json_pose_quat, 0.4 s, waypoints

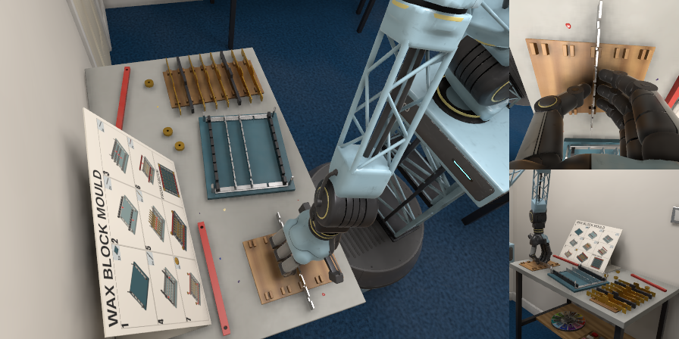R 565 121 832, 9 -1 -100, 98 -16 10, 10, tips 0 -18 176, 30 16 178, 0 16 178, -30 16 178. Camera 836 243 1610, -32 -40 -86, -88 46 11
{"arm": {"position": [0.565, 0.121, 0.832], "rotation": [0.036, 0.761, 0.646, 0.032], "gripper": 0.010, "thumb": [0.000, -0.018, 0.176], "index": [0.030, 0.016, 0.178], "middle": [0.000, 0.016, 0.178], "ring": [-0.030, 0.016, 0.178]}}

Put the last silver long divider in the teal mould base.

{"arm": {"position": [0.565, 0.122, 0.831], "rotation": [0.036, 0.761, 0.647, 0.033], "gripper": 0.000, "thumb": [0.000, -0.013, 0.176], "index": [0.030, 0.010, 0.178], "middle": [0.000, 0.009, 0.178], "ring": [-0.030, 0.010, 0.178]}}
